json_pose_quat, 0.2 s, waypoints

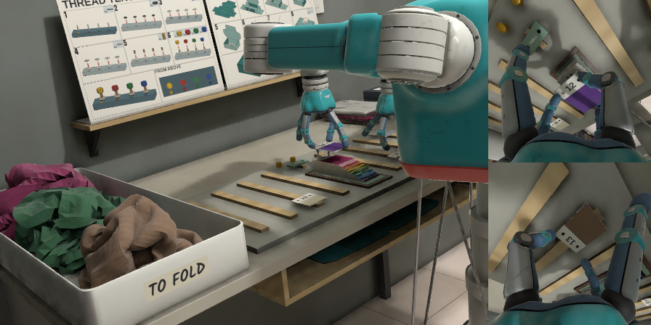R 319 -218 53, 1 -1 -100, 20 98 -1, 58, tips 0 -36 123, 94 0 110, 0 36 123, -96 0 108. L 439 -67 92, 0 -1 -100, -21 -98 1, 42, tips 0 26 123, 75 0 122, 0 -29 123, -76 0 121. Base. Camera -318 1101 456, 63 -73 -27, -77 -62 -13
{"right": {"position": [0.319, -0.218, 0.053], "rotation": [0.003, 0.100, 0.995, -0.004], "gripper": 0.058, "thumb": [0.000, -0.036, 0.123], "index": [0.094, 0.000, 0.110], "middle": [0.000, 0.036, 0.123], "ring": [-0.096, 0.000, 0.108]}, "left": {"position": [0.439, -0.067, 0.092], "rotation": [0.006, 0.994, -0.106, 0.002], "gripper": 0.042, "thumb": [0.000, 0.026, 0.123], "index": [0.075, 0.000, 0.122], "middle": [0.000, -0.029, 0.123], "ring": [-0.076, 0.000, 0.121]}, "base": [0.000, 0.000, 0.000]}

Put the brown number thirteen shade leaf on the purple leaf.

{"right": {"thumb": [0.000, -0.035, 0.123], "index": [0.096, 0.000, 0.108]}, "left": {"position": [0.438, -0.068, 0.089], "rotation": [0.002, 0.995, -0.102, 0.002], "gripper": 0.027, "thumb": [0.000, 0.013, 0.117], "index": [0.076, 0.000, 0.122], "middle": [0.000, -0.009, 0.115], "ring": [-0.077, 0.000, 0.121]}}
